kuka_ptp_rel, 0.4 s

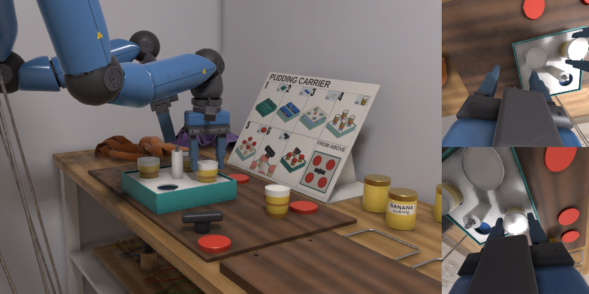R joints -23 11 85 0 -97 -52, 473 -47 88, 0 0 -100, 97 -25 0, 51. L joints -14 -3 109 2 -92 -8, 455 112 132, 23 -9 -97, -39 -92 0, 66. Torso joints 845. Base. Camera -97 -1034 393, 51 83 -23, 85 -52 0

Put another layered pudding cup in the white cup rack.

R: PTP_REL {A1 0.00, A2 -0.03, A3 0.07, A4 0.00, A5 -0.02, A6 0.00}
R: GRIP(65.8)
L: PTP_REL {A1 -0.02, A2 -0.03, A3 0.05, A4 -0.01, A5 -0.01, A6 0.02}
